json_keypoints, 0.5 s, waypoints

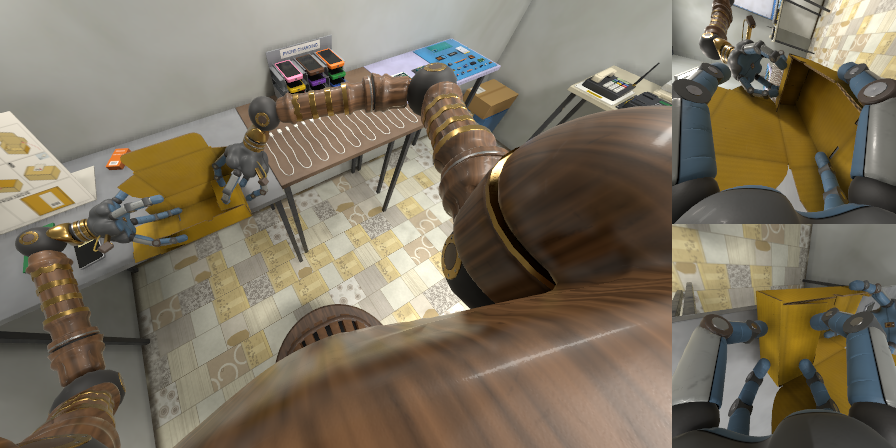R 658 62 893, 1 58 -81, 64 62 45, 73, tips 0 -45 179, 60 3 179, 1 48 179, -45 0 179. L 663 265 918, 8 -98 -18, -88 2 -48, 188, tips 0 104 179, 104 0 179, 0 -103 179, -99 -5 180. Base. Head -26 61. Camera 91 -30 1496, 44 -22 -87, -44 -90 0
{"right": {"points": [657.0, -8.0, 990.9, 628.9, 32.7, 872.1, 688.1, 90.6, 914.3], "thumb": [0.0, -45.0, 178.8], "index": [60.1, 2.5, 179.5], "middle": [0.9, 47.6, 179.0], "ring": [-44.9, -0.4, 178.6]}, "left": {"points": [653.4, 382.5, 939.3, 571.2, 266.8, 867.9, 753.9, 262.8, 967.9], "thumb": [0.0, 104.4, 179.0], "index": [103.7, 0.1, 179.2], "middle": [0.0, -103.5, 178.5], "ring": [-99.1, -4.6, 179.6]}, "base": [0.0, 0.0, 0.000], "head": [-0.460, 1.062]}

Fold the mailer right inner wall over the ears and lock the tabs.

{"right": {"points": [657.0, 33.5, 995.8, 633.6, 36.7, 870.0, 690.5, 100.9, 892.3], "thumb": [0.0, -45.1, 178.8], "index": [42.6, -0.9, 179.6], "middle": [-0.4, 43.2, 178.9], "ring": [-45.1, -0.3, 178.6]}, "left": {"points": [648.9, 381.3, 922.3, 574.7, 264.7, 854.2, 745.0, 263.1, 945.6], "thumb": [0.0, 97.7, 181.0], "index": [103.6, 0.1, 179.2], "middle": [0.0, -104.5, 179.5], "ring": [-147.3, 24.1, 151.1]}, "base": [0.2, -0.2, -0.001]}
